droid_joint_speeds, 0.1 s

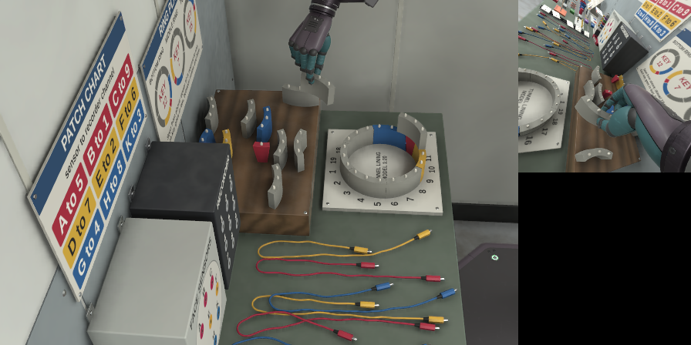R joints 60 68 69 73 -19 61 -74, 608 -111 137, 4 12 -99, 42 90 12, 4, tips 15 35 124, 16 61 125, 7 45 63, -10 42 56, -22 42 51. Torso joints 704. Base. Camera 522 1101 1064, 13 -69 -71, -99 -12 -7

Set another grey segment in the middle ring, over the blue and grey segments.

[0.13, 0.05, 0.08, 0.15, -0.03, 0.45, -0.49, 1.00, 0.000, 0.000, 0.000, 0.000, 0.000, 0.000, 0.000, 0.000, 0.000, 0.000, 0.000, 0.000, 0.000, 0.000, 0.000, 0.000, 0.000, 0.000, 0.00]
